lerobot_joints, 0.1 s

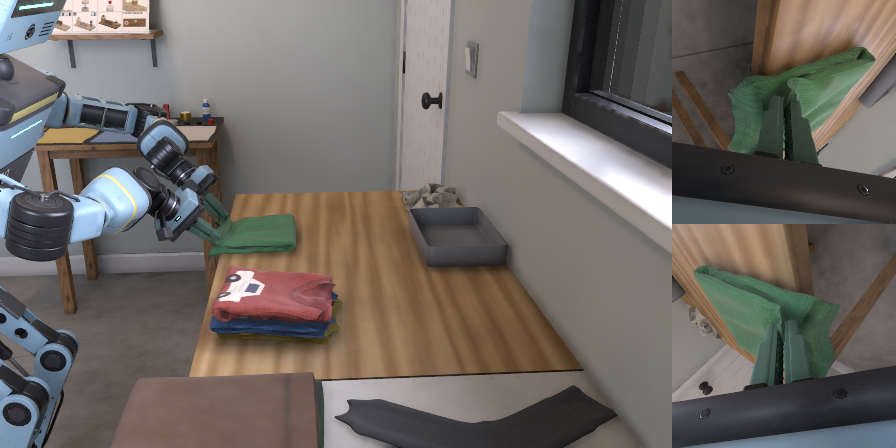R joints 104 37 -91 114 -149 59 -6, 574 -62 41, 66 34 -67, -71 0 -70, 4. L joints 101 38 -87 114 -149 60 -9, 577 80 39, 67 -31 -67, 71 2 70, 4. Torso joints 363. Base. Camera 788 -1458 602, 5 93 -36, 100 -5 0
{"right_j1.pos": 103.7, "right_j2.pos": 36.5, "right_j3.pos": -90.9, "right_j4.pos": 114.0, "right_j5.pos": -149.1, "right_j6.pos": 59.0, "right_j7.pos": -5.9, "right_grip.pos": 4, "left_j1.pos": 100.5, "left_j2.pos": 38.4, "left_j3.pos": -87.1, "left_j4.pos": 114.2, "left_j5.pos": -149.1, "left_j6.pos": 60.4, "left_j7.pos": -8.6, "left_grip.pos": 4, "t1.pos": 362.9, "forward.pos": 0.0, "left.pos": 0.0, "turn_left.pos": 0.0}

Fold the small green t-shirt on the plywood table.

{"right_j1.pos": 103.5, "right_j2.pos": 36.6, "right_j3.pos": -90.9, "right_j4.pos": 114.6, "right_j5.pos": -149.6, "right_j6.pos": 59.5, "right_j7.pos": -5.5, "right_grip.pos": 0, "left_j1.pos": 100.3, "left_j2.pos": 38.5, "left_j3.pos": -87.1, "left_j4.pos": 114.7, "left_j5.pos": -149.4, "left_j6.pos": 60.8, "left_j7.pos": -8.3, "left_grip.pos": 6, "t1.pos": 362.9, "forward.pos": 0.2, "left.pos": 0.0, "turn_left.pos": 0.0}
